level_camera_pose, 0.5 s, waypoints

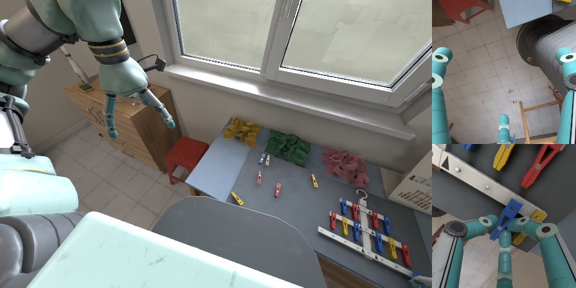R 646 637 -53, -8 100 3, 88 9 -47, 12, tips 0 -18 147, 9 8 144, -10 7 144. L -199 256 310, 0 100 0, 96 0 -28, 142, tips 0 82 147, 71 -41 147, -71 -41 147. Base. Camera 675, 0 76 65, 100 0 0
R661659237492600503588509453012t500500500i500500500m500500500 L450564327500600500596500472142t500500500i500500500m500500500 B500500500

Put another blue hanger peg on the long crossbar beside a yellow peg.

R662662237492600502589508454000t500510496i498492497m499495499
